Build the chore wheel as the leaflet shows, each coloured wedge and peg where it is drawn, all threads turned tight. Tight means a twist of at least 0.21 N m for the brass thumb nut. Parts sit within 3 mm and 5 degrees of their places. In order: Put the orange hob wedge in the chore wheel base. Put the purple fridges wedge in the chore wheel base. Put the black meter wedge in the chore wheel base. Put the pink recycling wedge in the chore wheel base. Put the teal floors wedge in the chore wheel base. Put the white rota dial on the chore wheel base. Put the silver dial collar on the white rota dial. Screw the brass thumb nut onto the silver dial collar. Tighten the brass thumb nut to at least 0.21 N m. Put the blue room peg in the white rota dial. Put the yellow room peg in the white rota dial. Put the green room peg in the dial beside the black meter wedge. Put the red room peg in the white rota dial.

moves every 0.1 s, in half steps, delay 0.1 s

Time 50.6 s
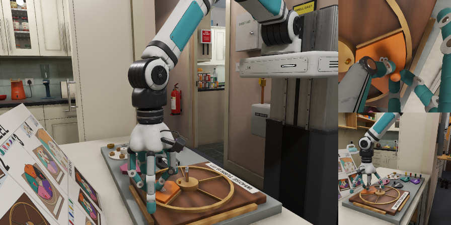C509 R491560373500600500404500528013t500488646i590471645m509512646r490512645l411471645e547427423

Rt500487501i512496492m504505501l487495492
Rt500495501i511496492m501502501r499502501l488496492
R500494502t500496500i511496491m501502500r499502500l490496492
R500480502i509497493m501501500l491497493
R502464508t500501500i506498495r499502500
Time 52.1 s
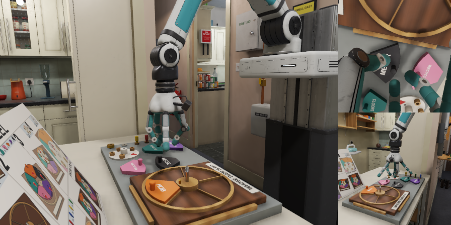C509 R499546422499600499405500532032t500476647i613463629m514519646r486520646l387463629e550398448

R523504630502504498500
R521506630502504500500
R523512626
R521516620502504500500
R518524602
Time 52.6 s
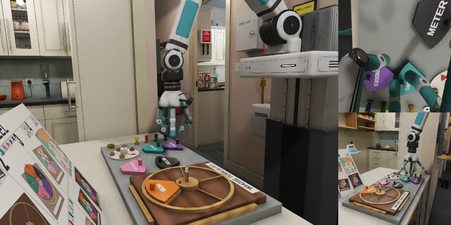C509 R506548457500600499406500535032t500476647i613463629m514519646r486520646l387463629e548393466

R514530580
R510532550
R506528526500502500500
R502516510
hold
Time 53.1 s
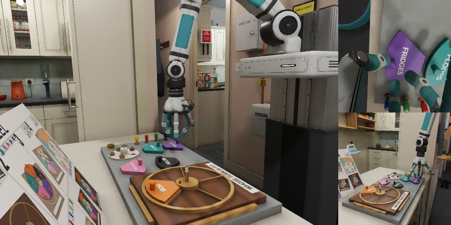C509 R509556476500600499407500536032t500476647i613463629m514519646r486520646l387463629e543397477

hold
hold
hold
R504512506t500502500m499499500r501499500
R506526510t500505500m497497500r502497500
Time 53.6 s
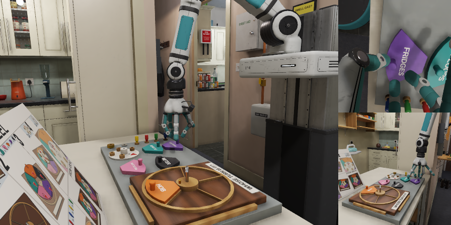C509 R509557476500600499407500537032t500476647i613463629m514519646r486520646l387463629e543398477

R504530506
R502526502t500505500m497496500r503496500
R502516500t500505500m497496500r503496500
Rt500505500m497496500
Rt500505500m497496500r503496500
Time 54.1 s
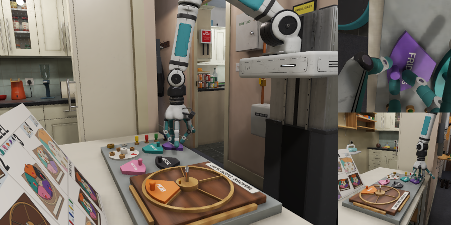C509 R509564477500600499407500537021t500482647i613463629m511515647r489516647l387463629e538403478

Rt500505500m497496500r503496500
Rt500505500m497496500r503496500
Rt500505500m497495500r503496500
Rt500500499m500499500r503496500
Rt500504497m498497497r502497498l501500501
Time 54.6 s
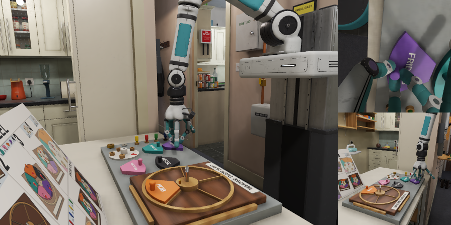C509 R509564477500600499407500537010t500488647i613463629m508511648r492511647l387463629e538403478

Rt500509494i498501502m495493494r504494495l504501504
Rt500513493i494502505m493491494r505493494l506502505
R502496502t500510495i493502506m495493496r504494496l506502506
R502482500i494502505l506502505
R502468492500498500500i494502505m495493495r505494495l506502505
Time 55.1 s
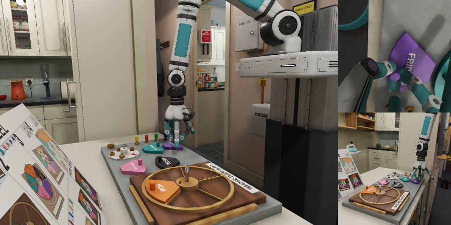C509 R509563477500600499407500537008t500490646i608465634m507510647r493510646l392465634e538403478

R506460464500490500500i494502505r505493495l506502505
R514462432500484500500i494502504l506502504
R520470404500478500500
R523480386500472500500t500510494m494492495
R525488378500470500500i496502503r506492495l504501502
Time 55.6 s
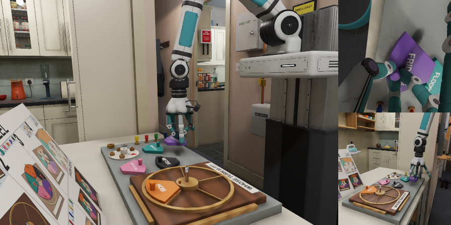C509 R512555464500600500403500526008t500490646i599468640m507510646r493510646l401468640e545396469

R525492376500470500500t500512493i494502503m493491494r506491494l505502503
R525496376498470500500i495502503m493490493r507491494l506502503
R525500378498470500500i498501501l505502503
R523500380498470500500i497501501l504501502
R523500386498472500500l504501502
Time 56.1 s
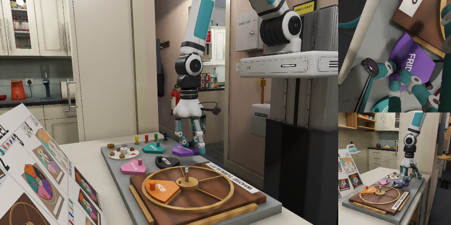C509 R518553429500600501400500497007t500490646i594470643m507510646r493510646l407470643e552396447

R520502404498476500500
R514504422498482498500i497501501
R510506446498486498500
R506506466498490500500
R504502484
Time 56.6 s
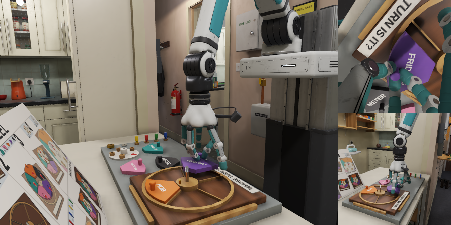C509 R523554404500600501403500477007t500490646i589471645m507510646r493510646l410471645e557400433

hold
hold
R500498502
hold
R500502502
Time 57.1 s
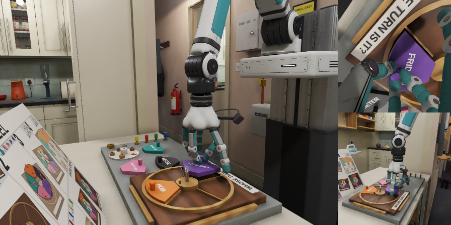C509 R523555402500600500403500475007t500490646i589471645m507510646r493510646l410471645e558401432

R500506502
R500510502
R500514502
R502516502
R502514502
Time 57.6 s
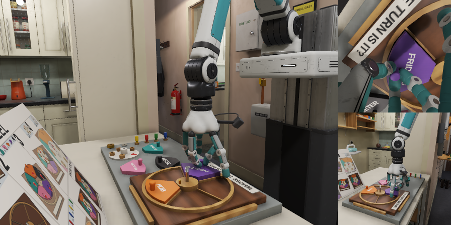C509 R523558402500600500403500475007t500490646i589471645m507510646r493510646l410471645e556403431

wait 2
R500502502
hold
Rt500509495m495493496r505493496
R502500502t500503499m498498499r502498499
Rt500499500m500501500r500501500
hold
Rt500499500m501501500r499501500
Rt500499500
Rt500496500i502499499m502503500r498503500l498500499
Rt500491500i509497495m505506500r495507500l491497495
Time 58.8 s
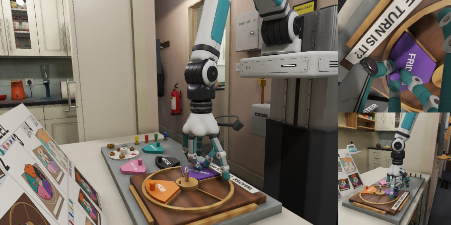C509 R523559402500600500403500475010t500488646i589471645m508511646r492511646l410471645e556404430

Rt500487500i513496493m507509500r493510500l487496492
Rt500487500i517494490m507509500r493510500l485495491
R502498504t500490500i514495490m506508500r494508500l486495490
R500496504t500497500i510496492m506507500r495507500l489496491
R500482502t500501501m502503501r498503501
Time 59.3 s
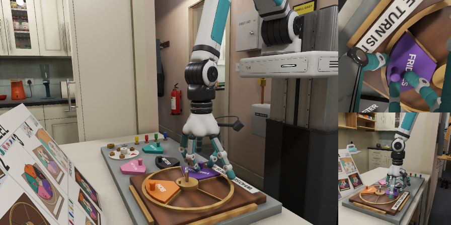C509 R523560402500600500403500475035t500474646i607465635m514520646r485521646l394466635e556404430

R498464504500498500500t500503501i506498494m499499501r502498501
R484448518500486500500i504499496m497497501r503496501
R462440534500470500500r503496500l497499498
R436454556500450500500i504499496m498498500
R416476572500436500500i504499496l496499496
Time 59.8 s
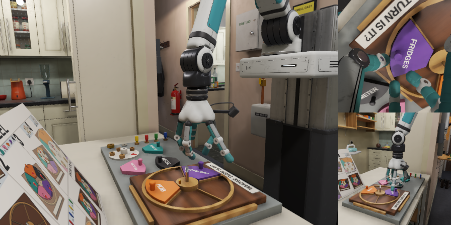C509 R519549405500600500407500464035t500476647i608465633m515521647r485521647l391464633e558397436

R410498578500432500500i504499496
R416512574500434500500r500499500
R432526558500446502500
R452536542502462502500
R474538524502478502500
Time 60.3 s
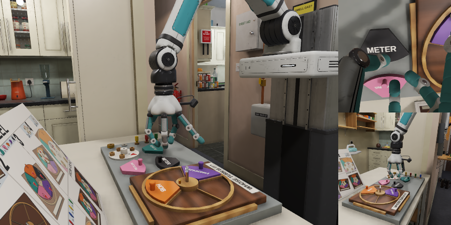C509 R497550424500600499443499418033t500476647i608465633m514520647r486520647l387463629e547401448

R490532510500490502500
R498516504
hold
R502498502
hold
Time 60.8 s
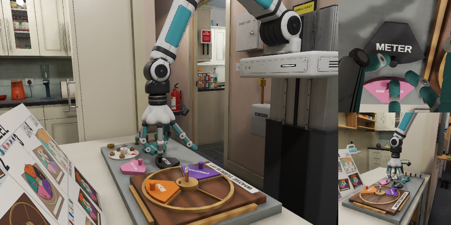C509 R493557427500600500452500413033t500476647i608465633m514520647r486519647l387463629e542407449

R502502502t500502500m499498500r501499500
R502512504t500506500m497496500r503496500
R502524506m497496500
R502530506t500506500m497495500r503496500
R502528504t500506500m497495500r503496500
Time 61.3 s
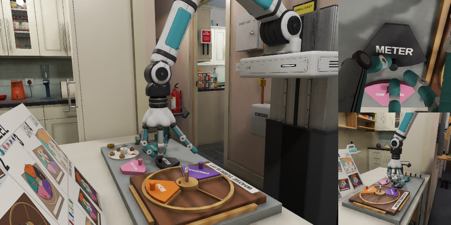C509 R493560427500600500451500413025t500480647i608465633m512517647r487517647l387463629e541409448

R502516502500500500500t500506500m497495500r503496500
Rt500506500m497495500r503496500
R500498502t500506500m496495500r503496500
Rt500506500m496495500r503496500
Rt500501499m499498499r504495499
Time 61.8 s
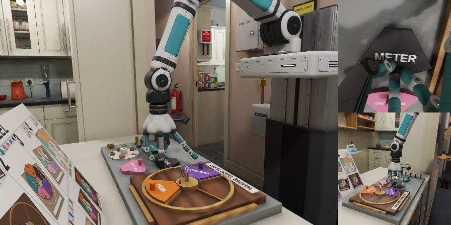C509 R493564427500600500452500413011t500488647i608465633m508511647r491512647l387463629e539412448

Rt500506496m497496496r503496497l501500501
Rt500511492i501500499m494492493r505493494l505502505
Rt500516490i498501502m492490492r507491492l506502505
Rt500514491i496501504m492490493l506502505
Rt500513492i495501504l506502505
